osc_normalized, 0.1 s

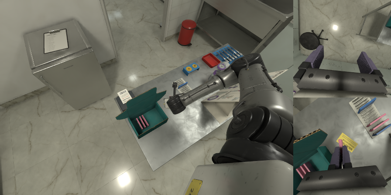R 295 -443 138, 29 -46 -84, -75 -65 10, 7. L 321 452 507, 23 -14 -96, -31 -95 6, 94. Base. Head -54 62. Camera 198 -52 873, 28 -38 -88, -81 -59 0

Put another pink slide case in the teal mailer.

[0.052, 0.111, -0.011, -0.007, 0.008, 0.113, 1.00, 0.000, 0.000, 0.000, 0.000, 0.000, 0.000, -1.00, 0.000, 0.000, 0.000, 0.000, 0.000]
